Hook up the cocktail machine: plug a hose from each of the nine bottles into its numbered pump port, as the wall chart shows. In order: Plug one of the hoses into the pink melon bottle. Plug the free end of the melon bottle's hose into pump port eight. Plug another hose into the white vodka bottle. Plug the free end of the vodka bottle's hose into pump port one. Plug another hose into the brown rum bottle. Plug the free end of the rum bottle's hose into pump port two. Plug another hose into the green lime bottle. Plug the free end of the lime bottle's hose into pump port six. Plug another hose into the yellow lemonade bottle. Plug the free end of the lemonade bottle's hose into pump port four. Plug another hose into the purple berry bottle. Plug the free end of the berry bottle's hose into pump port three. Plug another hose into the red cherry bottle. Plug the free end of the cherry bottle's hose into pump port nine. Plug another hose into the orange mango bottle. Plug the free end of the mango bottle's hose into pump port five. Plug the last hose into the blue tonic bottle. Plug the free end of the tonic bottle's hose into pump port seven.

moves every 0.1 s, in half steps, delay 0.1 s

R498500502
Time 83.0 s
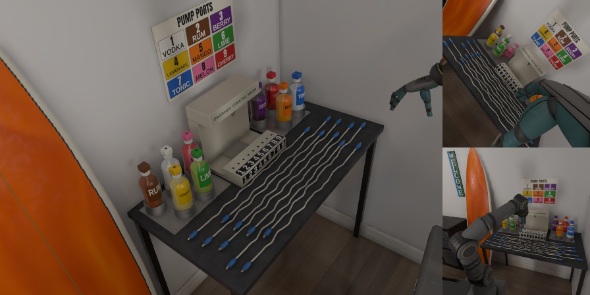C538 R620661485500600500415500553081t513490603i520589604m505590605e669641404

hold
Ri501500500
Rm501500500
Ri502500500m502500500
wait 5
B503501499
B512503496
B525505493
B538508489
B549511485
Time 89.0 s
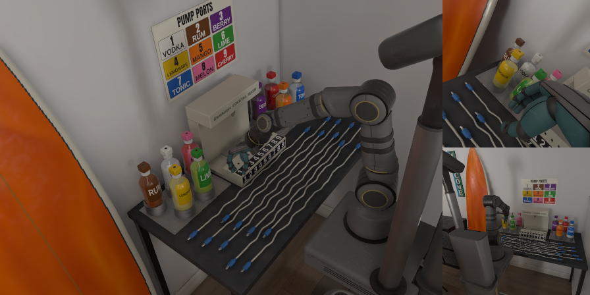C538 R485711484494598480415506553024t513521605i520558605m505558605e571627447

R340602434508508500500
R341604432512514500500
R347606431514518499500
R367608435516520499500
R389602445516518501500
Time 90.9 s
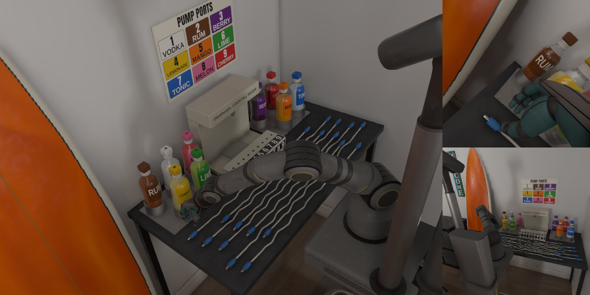C538 R447743467493599492425500566024t513521605i520558605m505558605e533653430

hold
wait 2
R501512504
R499528506
R498552511
R497570515502500500500
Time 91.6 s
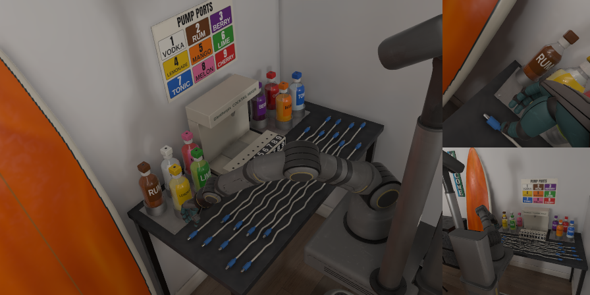C538 R447746467493599492425500566024t513521605i520558605m505558605e532655431

R497582517
R499586515
R500572512
R499552506
R501528504
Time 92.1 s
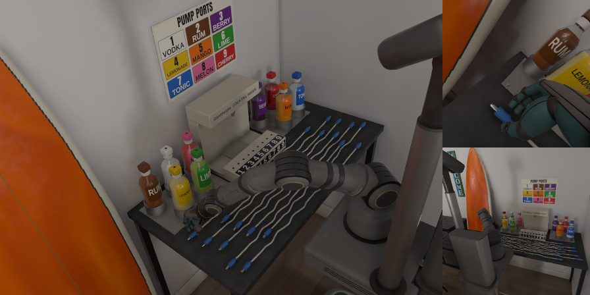C538 R447761470494600493425500566024t513521605i520558605m505558605e527664433

R500512502
hold
hold
Rt500503500i500497500m500497500
Rt500506500i500495500m500495500
Ri500495500
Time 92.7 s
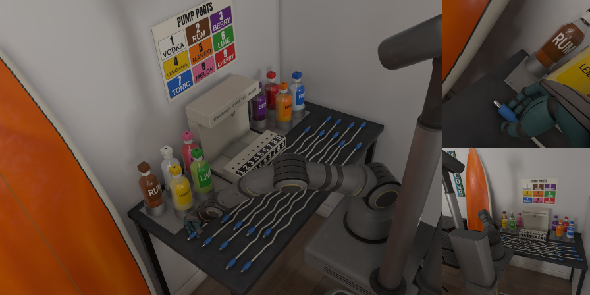C538 R447762470493600493425499566019t513523605i520555605m505556605e526665433

Rt500505500i500495500m500495500
Rt500505500i500495500m500495500
Rt500503500i500498500m500495500
Rt500500499i500500499m500495500
Rt500506498i499496499m500499499
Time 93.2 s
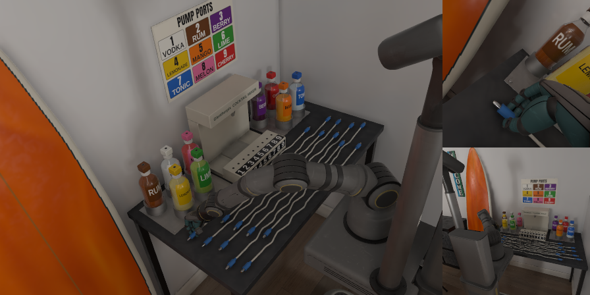C538 R447762470493600493425500566012t513527605i520552606m505550605e526665433

Rt501514496i499492498m500496498
Rt502521492i498489497m500493496
Rt502522492i498489496m499492496
R500494502m499491496
R500488502t503520492
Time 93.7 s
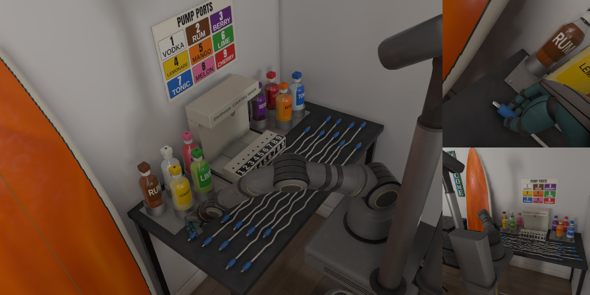C538 R447762470493600493425500566008t512530604i520551606m505549605e526665433

R500478502i498488496
R500470502
R500464502
R500462502
hold
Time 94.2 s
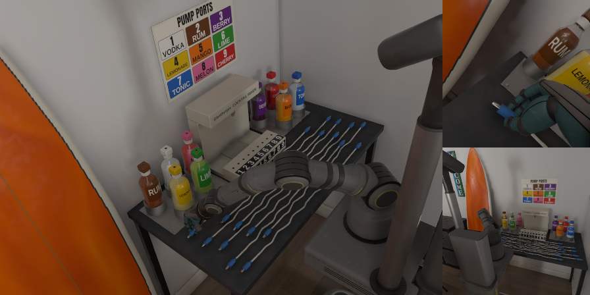C538 R447757470493600493425500566008t512530604i520551606m505549605e528662433

hold
R502492500
hold
hold
hold
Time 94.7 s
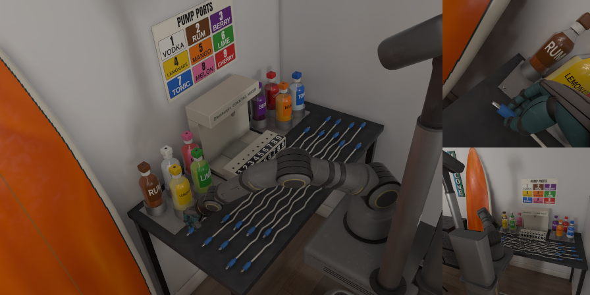C538 R447755470493600493425500566008t512530604i520551606m505549605e528661432

R500490502
R503478504500498500500
R512444508502494500500
R524408516506488499500
R538372529514480499500
R551348543520470498500
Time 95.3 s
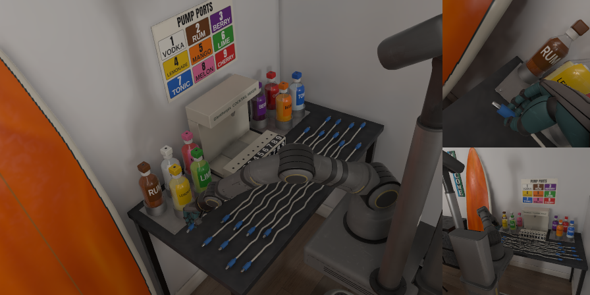C538 R449747471494600494423499563008t512530604i520551606m505549605e533653434

R555340558528460498500
R552340573536452499500
R538348588544448497500
R524358597549448498500
R507368607555450499500
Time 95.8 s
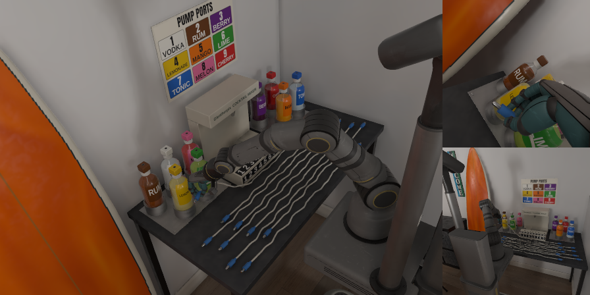C538 R457718483493599513409489539008t512530604i520551606m505549605e550636443

R494378613559452500500
R481388618566454501500
R472398622570456502500
R462410626572460504500
R458422627576464505500
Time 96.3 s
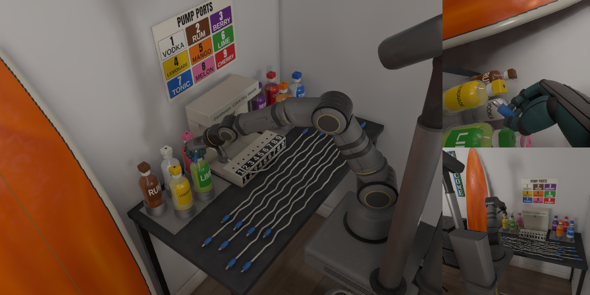C538 R454696505484587547402480503008t513529604i520551606m505549605e555634453

R457434629581466508500
R458444627584470510500
R466458623588472511500e478542562
R473474618588476513500
R484498601584480512500
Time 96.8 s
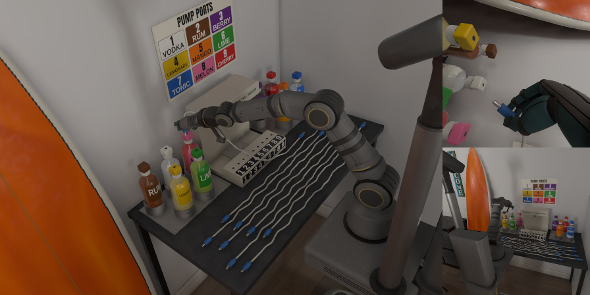C538 R446683530467551579406482472008t513529604i520551606m505549605e551641465

R494518583574486512500
R500528553555490509500
R502526530534494507500
R503518514
hold
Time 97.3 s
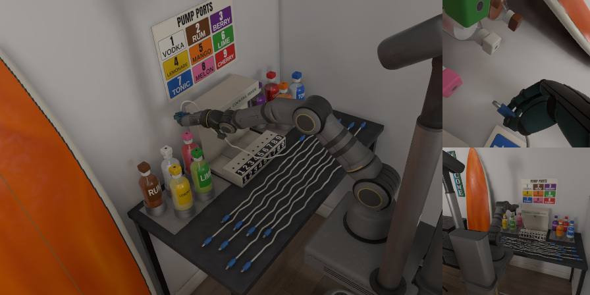C538 R444685543457514589410490458008t513529604i520551606m505549605e546648470

hold
R502500500502500500500
hold
hold
hold
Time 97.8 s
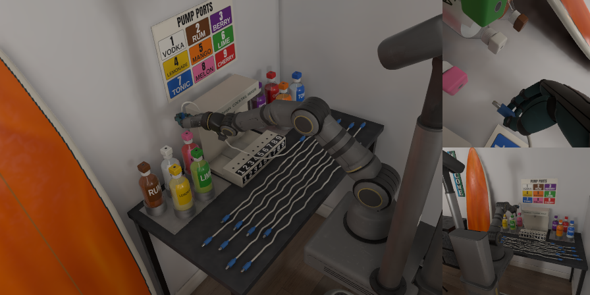C538 R444686543457512589410491458008t513529604i520551606m505549605e546648470

R500500502
hold
R501506504
R501518506
R502534508
R502552512
R503562514
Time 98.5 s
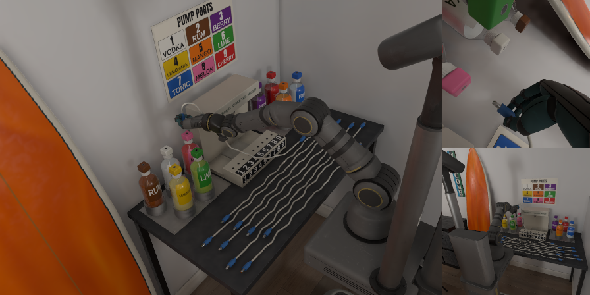C538 R444689544457512589410491458008t513529604i520551606m505549605e544650471

R503564514
R502554510
R503538505
R501524504500500498500
R500516502501500494500
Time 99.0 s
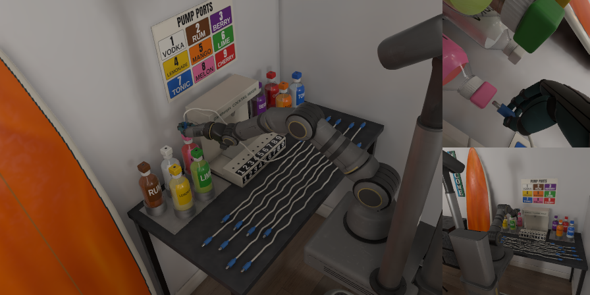C538 R444699546457512589410491458008t513529604i520551606m505549605e542655473

R498510500502500491500
R498506500502500491500
hold
hold
hold
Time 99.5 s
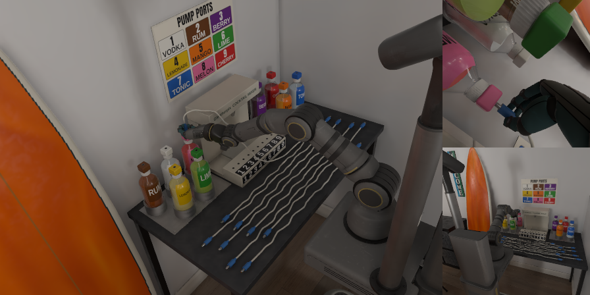C538 R444700546457513590410495458008t513530604i520551606m505549605e542655473

hold
R500510502496500503500
R500518502496500509500
R500528502493500514500
R500534502489500518500
R501536504488500521500
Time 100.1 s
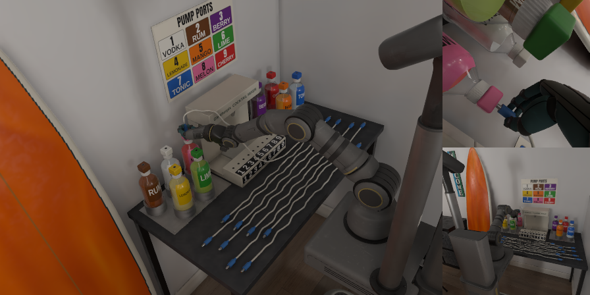C538 R444702546457512589410490458008t511530604i520551606m505549605e541657474

R501538504487500519500
R501536506491500514500
hold
hold
hold
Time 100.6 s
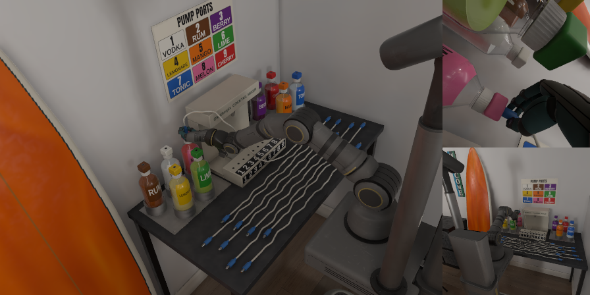C538 R444704546455511589412477458008t508531604i520550606m504551605e540660476

hold
R499524504
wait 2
R499522504497500495500
R499516504502500487500
R498508502504500479500
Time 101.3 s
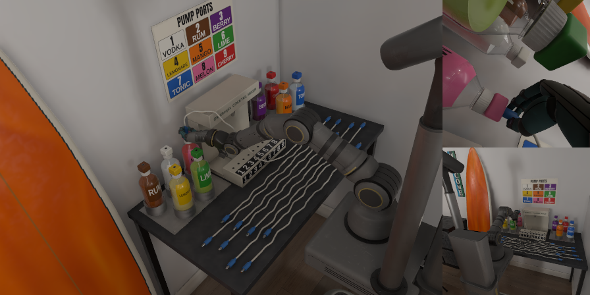C538 R444704546455511589412477458008t508531604i520550606m504551606e540660476

R498502502507500474500
R500496500509500474500
R500494500508500478500t505520492
R500494500t503516495i499491497m500493497
Rt500506498i499497499m500498499
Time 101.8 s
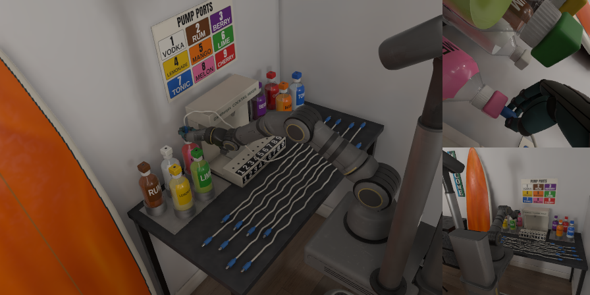C538 R444703546457513589410491457008t511530604i520551606m505550605e541657473

Rt499500500i499500500m500501500
Rt499499500i499501500m500502500
Rt499499500i500501500m500502500
Rt499498499i500502499m500503500
Rt499495499i500505499m500505500
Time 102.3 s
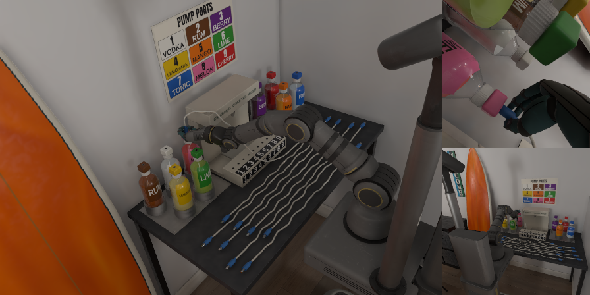C538 R444703546457513589410493457013t510527604i520553606m505553605e541656473

Rt501495500i500504500m500503500
Ri500502500
Rt502499501
hold
Rt501500500
Rt501499500i500501500m501502500
R504498497
R506498491
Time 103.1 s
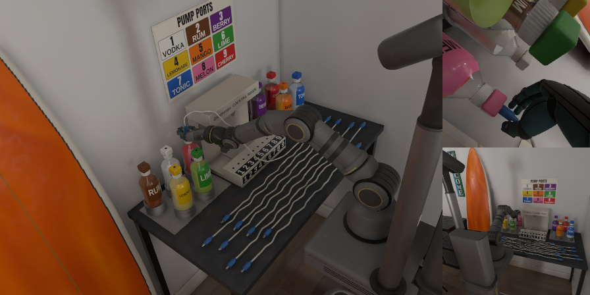C538 R444703546457513589410493457022t512522605i520557605m505557605e541656473

R513494475t500499500i500501500
R523490454
R541478422500502500500
R558468392
R577462364500506500500
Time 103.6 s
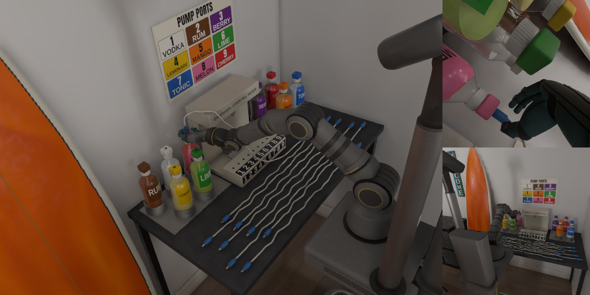C538 R448701538457513589410493457024t512521605i520558605m506558605e544648467

R590460349500508502500
R603466343500514502500
R611472343500518502500
R621482349500526502500
R628492358500534502500
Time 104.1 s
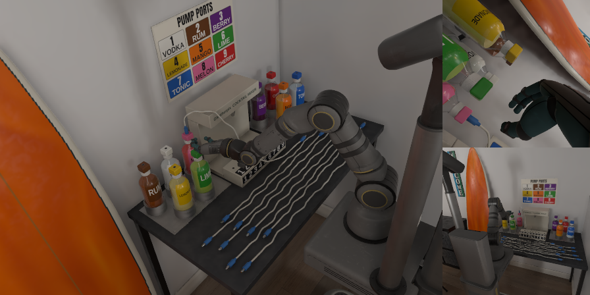C538 R467694507464512593407492465024t512521605i520558605m506558605e559632450

R636504375496542503500
R642514394495552503500
R643522422488560502500
R645528452482568502500
R644534493472574504500
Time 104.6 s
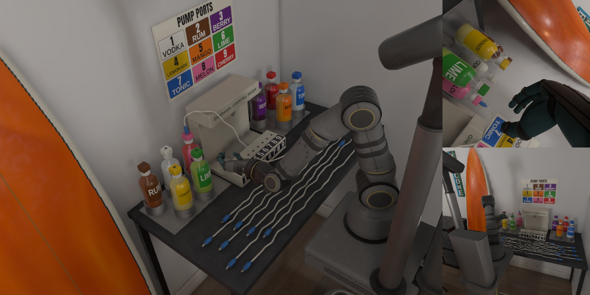C538 R491696489490515598401489491024t512521605i520558605m506558605e571627441

R639536531464576505500
R629538574455574511500
R617538607450568516500
R605536634445560521500
R596536650446550523500
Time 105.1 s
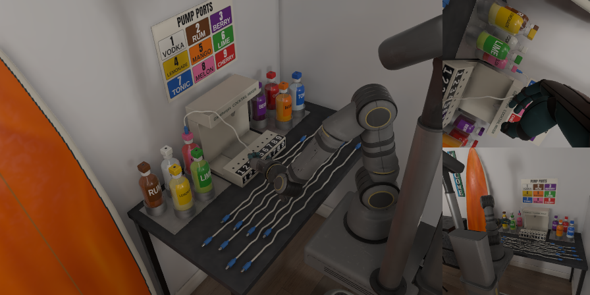C538 R517703498531539586409488539024t512521605i520558605m506558605e578625442

R588534662446540527500
R583536667447530529500
R578536672449522531500
R576540672451516530500
R574544673453510532500
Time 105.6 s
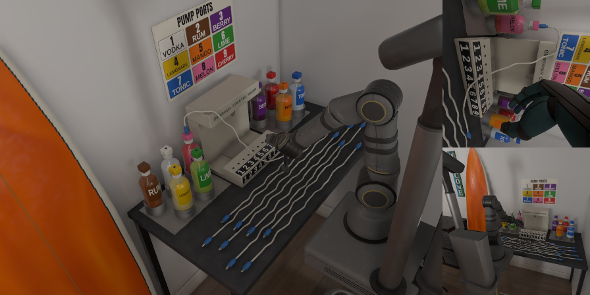C538 R534712530539574555423493564024t512521605i520558605m506558605e578626447

R573546671455506531500
R571550661459502529500
R569552649462500524500
R566558644464498524500
R565566648464498526500
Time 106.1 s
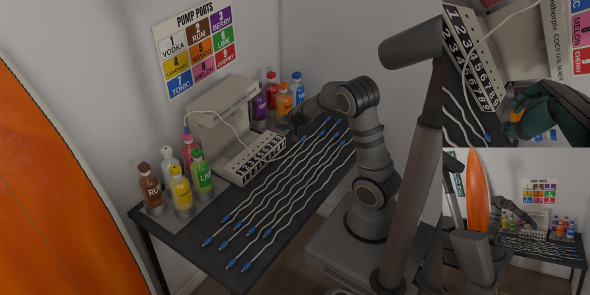C538 R545721557527590534426497567024t512521605i520558605m506558605e571633467

R567576650466496525500
R571586651468496525500
R570592635472494522500
R562596614476494521500
R547586580483494516500
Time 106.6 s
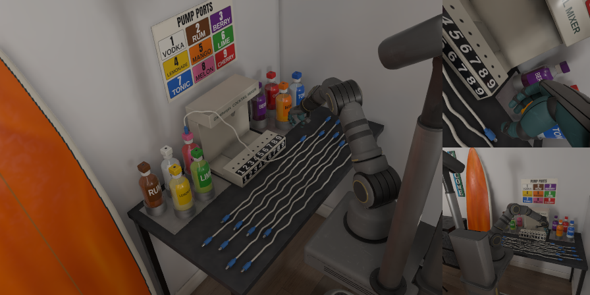C538 R557735583512598513425500566024t512521605i520558605m506558605e574656494

R528566549488496511500
R513540524
R504520509
hold
hold
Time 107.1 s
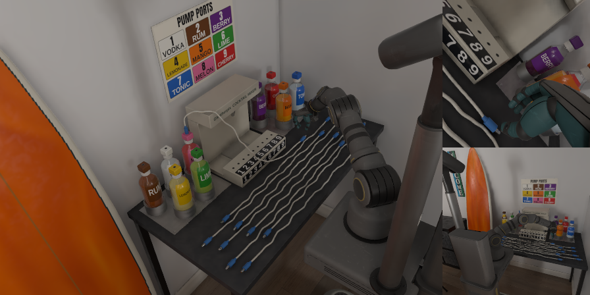C538 R562746591506600506424501565024t512521605i520558605m506558605e578669501

hold
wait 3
R498500498
hold
hold
hold
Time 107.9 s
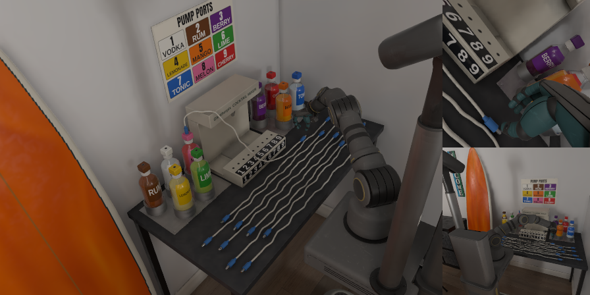C538 R562746591506600507424500565024t512521605i520558605m506558605e578668501

hold
R498514498502500500500
R498530498504500497500
R496554499505502497500
R494570499507502494500
R493572497507502494500
R494562499507502494500e491526506
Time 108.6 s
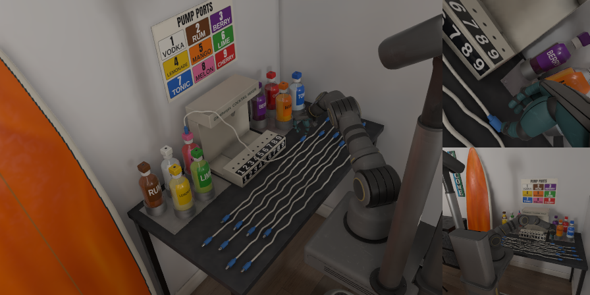C538 R561753591508599509424500565024t512521605i520558605m506558605e578672502

R490542502
R487524507504500497500
R487512509
R488508511
R491510508
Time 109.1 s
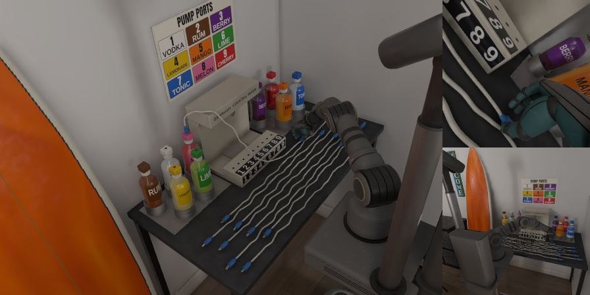C538 R559760592510599512424500565024t512521605i520558605m506558605e576676503

R493510506
hold
hold
R498502500
Rt501504500i500497500m500497500
